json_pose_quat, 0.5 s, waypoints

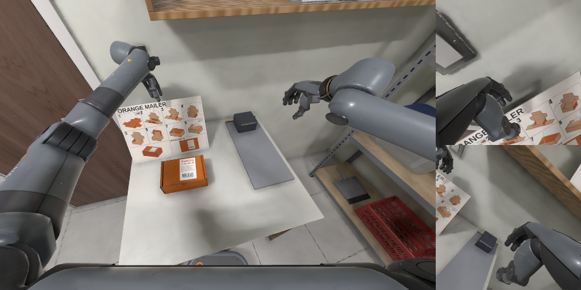R 568 -264 1175, 20 4 -98, 96 18 21, 48, tips 17 14 124, 26 79 125, 6 79 125, -15 79 121. L 765 284 1103, -12 -20 -97, -94 -28 18, 48, tips 17 -14 123, 26 -79 124, 6 -79 124, -15 -79 121. Base. Head 0 50. Camera 127 0 1498, 64 0 -77, 0 -100 0
{"right": {"position": [0.568, -0.264, 1.175], "rotation": [0.066, 0.634, 0.766, 0.081], "gripper": 0.048, "thumb": [0.017, 0.014, 0.124], "index": [0.026, 0.079, 0.125], "middle": [0.006, 0.079, 0.125], "ring": [-0.015, 0.079, 0.121]}, "left": {"position": [0.765, 0.284, 1.103], "rotation": [0.117, 0.799, -0.590, 0.009], "gripper": 0.048, "thumb": [0.017, -0.014, 0.123], "index": [0.026, -0.079, 0.124], "middle": [0.006, -0.079, 0.124], "ring": [-0.015, -0.079, 0.121]}, "base": [0.000, 0.000, 0.000], "head": [-0.001, 0.872]}

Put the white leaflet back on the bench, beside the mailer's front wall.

{"right": {"position": [0.569, -0.264, 1.175]}, "left": {"position": [0.770, 0.284, 1.055], "rotation": [0.127, 0.798, -0.589, 0.003], "thumb": [0.017, -0.015, 0.123], "index": [0.026, -0.078, 0.124], "ring": [-0.016, -0.079, 0.121]}, "head": [-0.003, 0.873]}
